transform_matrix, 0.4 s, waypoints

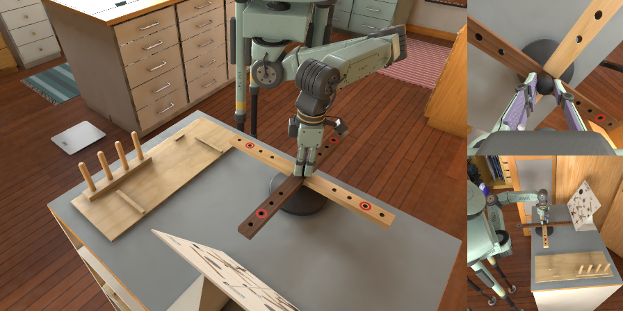R 607 160 110, 0 0 -100, -98 -19 0, 30. Base. Camera 1224 162 685, -71 -22 -67, -27 96 -2
matrix: 0.189 -0.982 0.003 0.607 -0.982 -0.189 0.004 0.160 -0.003 -0.003 -1.000 0.110; gripper: 0.030
base: 0.000 0.000 0.000

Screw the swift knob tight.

matrix: -0.620 -0.785 0.004 0.608 -0.785 0.620 0.002 0.161 -0.004 -0.001 -1.000 0.110; gripper: 0.026
